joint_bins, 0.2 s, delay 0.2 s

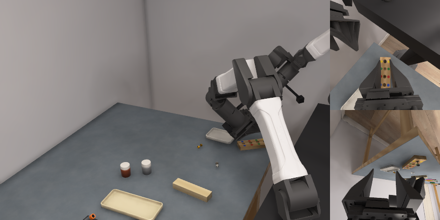R joints 1 -19 153 9 64 -29, 324 -240 73, 54 45 -72, -64 77 0, 60. L joints 44 49 74 58 49 90, 285 -120 77, -47 -47 -75, -72 70 1, 24. Camera -38 955 703, 50 -74 -45, -84 -54 -5

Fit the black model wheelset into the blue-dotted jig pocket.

128 128 128 128 128 128 204 130 132 128 123 128 130 82
